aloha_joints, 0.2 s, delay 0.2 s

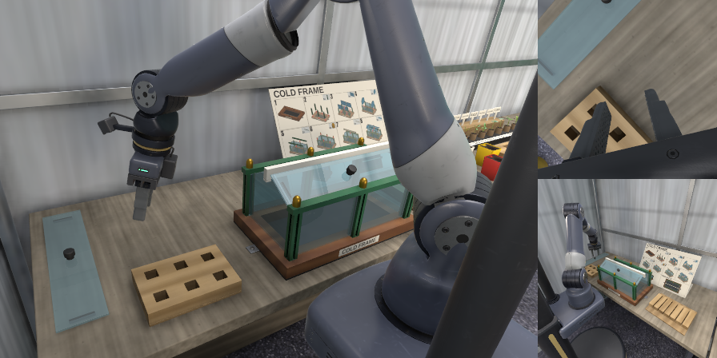R joints -40 37 83 7 48 -28, 446 347 133, 10 20 -98, 90 -45 0, 40. Torso joints 535. Base. Camera -160 467 504, 74 -49 -46, -52 -85 6
[-0.694, 0.654, 1.448, 0.118, 0.837, -0.485, 0.36, 0.535, 0.000, 0.000, 0.000]

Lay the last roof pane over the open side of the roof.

[-0.716, 0.822, 1.212, 0.159, 0.945, -0.767, 0.36, 0.535, 0.000, 0.000, 0.000]
